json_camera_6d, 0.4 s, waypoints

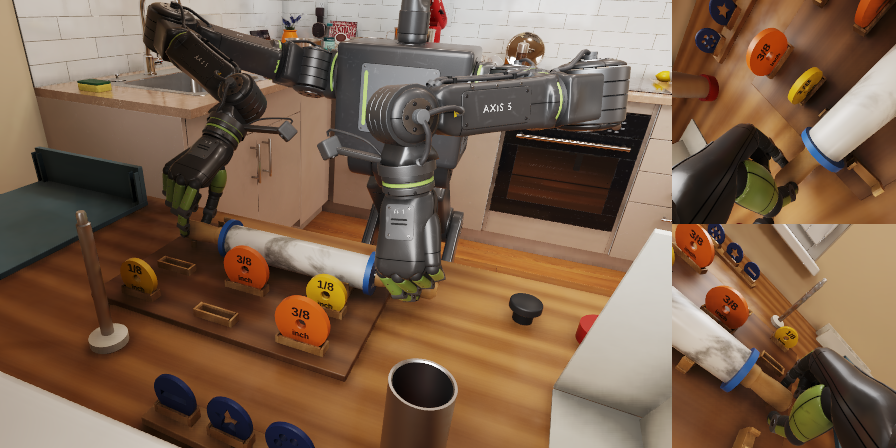R -223 1 725, -22 91 34, -37 25 -90, 19, tips 15 24 124, 15 72 125, 7 44 74, -10 40 66, -21 39 59. L 106 75 602, 42 55 72, 33 -83 45, 9, tips 15 -31 123, 15 -66 125, 7 -45 63, -10 -43 56, -22 -42 51. Camera 378, 4 -90 -44
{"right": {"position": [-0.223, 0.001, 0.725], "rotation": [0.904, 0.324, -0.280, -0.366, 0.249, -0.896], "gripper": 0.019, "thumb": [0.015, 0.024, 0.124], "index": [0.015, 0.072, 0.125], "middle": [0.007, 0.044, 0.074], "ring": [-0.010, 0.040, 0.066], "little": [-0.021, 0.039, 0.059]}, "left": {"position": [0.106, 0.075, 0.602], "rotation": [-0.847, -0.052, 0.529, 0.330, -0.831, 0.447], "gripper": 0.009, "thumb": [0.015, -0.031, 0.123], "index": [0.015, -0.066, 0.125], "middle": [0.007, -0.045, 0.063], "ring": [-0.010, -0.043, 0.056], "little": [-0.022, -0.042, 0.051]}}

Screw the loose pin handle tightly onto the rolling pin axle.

{"right": {"position": [-0.225, 0.001, 0.726], "rotation": [0.901, 0.329, -0.283, -0.361, 0.205, -0.910], "gripper": 0.015, "thumb": [0.014, 0.028, 0.124], "index": [0.015, 0.073, 0.125], "middle": [0.007, 0.044, 0.074], "ring": [-0.010, 0.040, 0.066], "little": [-0.021, 0.039, 0.060]}, "left": {"position": [0.107, 0.078, 0.606], "rotation": [-0.839, -0.069, 0.540, 0.313, -0.872, 0.376], "gripper": 0.000, "thumb": [0.018, -0.050, 0.117], "index": [0.018, -0.046, 0.119], "middle": [0.007, -0.045, 0.063], "ring": [-0.011, -0.044, 0.055], "little": [-0.021, -0.041, 0.051]}}
